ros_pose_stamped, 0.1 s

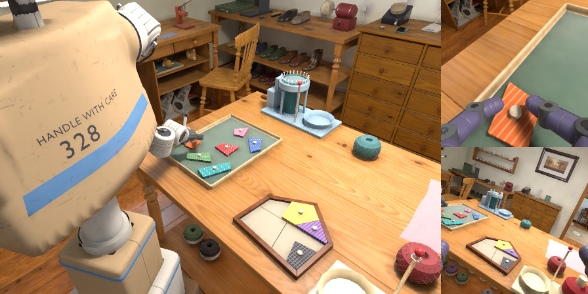R 370 -261 336, 14 99 -7, 95 -11 28, 126, tips 0 -74 146, 0 74 147. L 19 535 47, -10 78 -61, 99 13 0, 21, tips 0 19 146, 0 -19 147. Base. Camera 449 -389 724, -26 77 -59, 95 29 -3
right_pose: {position: {x: 0.3704, y: -0.2609, z: 0.3360}, orientation: {x: -0.476, y: -0.555, z: -0.573, w: 0.369}}
right_gripper: {position: 0.1261}
right_thumb: {thumb_x: 0.0000, thumb_y: -0.0744, thumb_z: 0.1461}
right_index: {index_x: 0.0000, index_y: 0.0736, index_z: 0.1467}
left_pose: {position: {x: 0.0191, y: 0.5350, z: 0.0471}, orientation: {x: -0.593, y: -0.674, z: -0.290, w: 0.331}}
left_gripper: {position: 0.0210}
left_thumb: {thumb_x: 0.0000, thumb_y: 0.0190, thumb_z: 0.1459}
left_index: {index_x: 0.0000, index_y: -0.0186, index_z: 0.1466}
base: {forward: 0.0000, left: 0.0000, turn_left: 0.000}

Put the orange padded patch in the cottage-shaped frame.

right_pose: {position: {x: 0.3705, y: -0.2609, z: 0.3360}, orientation: {x: -0.476, y: -0.555, z: -0.573, w: 0.369}}
left_pose: {position: {x: 0.0198, y: 0.5352, z: 0.0443}, orientation: {x: -0.593, y: -0.674, z: -0.290, w: 0.331}}
left_gripper: {position: 0.0206}
left_thumb: {thumb_x: 0.0000, thumb_y: 0.0192, thumb_z: 0.1459}
left_index: {index_x: 0.0000, index_y: -0.0182, index_z: 0.1465}
base: {forward: 0.0000, left: 0.0001, turn_left: 0.000}
